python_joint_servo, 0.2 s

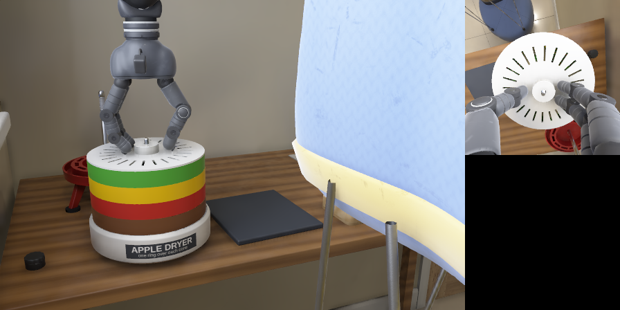R joints 103 4 -110 105 -67 8 125, 624 163 197, 0 1 -100, 40 91 1, 53, tips 0 -39 176, 15 37 178, -15 35 178. Torso joints 768. Base. Camera -141 389 400, 85 -44 -28, -46 -89 0
arm.servo_j([1.805, 0.068, -1.929, 1.840, -1.178, 0.133, 2.174])
arm.gripper.move(0.053)
arm.move_thumb(0.000, -0.039, 0.176)
arm.move_index(0.015, 0.037, 0.178)
arm.move_middle(-0.015, 0.035, 0.178)
torso.move(0.768)
base.move(0.000, 0.000, 0.000)

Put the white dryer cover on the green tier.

arm.servo_j([1.806, 0.069, -1.927, 1.842, -1.179, 0.133, 2.176])
arm.gripper.move(0.044)
arm.move_thumb(0.000, -0.032, 0.175)
arm.move_index(0.015, 0.031, 0.177)
arm.move_middle(-0.015, 0.031, 0.177)
